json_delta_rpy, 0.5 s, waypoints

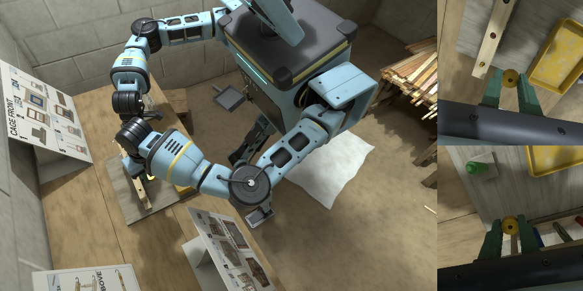R 537 -85 106, 0 1 -100, 6 100 0, 23. L 559 87 152, 0 -1 -100, -98 -20 0, 23. Base. Camera 582 553 886, -29 -51 -81, -88 48 1

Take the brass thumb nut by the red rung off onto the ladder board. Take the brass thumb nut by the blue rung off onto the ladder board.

{"right": {"position": {"x": -5.7, "y": 0.8, "z": -42.8}, "rotation": {"roll": -0.1, "pitch": 0.0, "yaw": 2.8}, "grip": 0.00}, "left": {"position": {"x": -18.4, "y": -3.4, "z": -33.1}, "rotation": {"roll": 0.2, "pitch": -0.2, "yaw": -62.4}, "grip": 0.00}, "base": {"forward": -0.2, "left": 0.2, "turn_left": 0.0}}
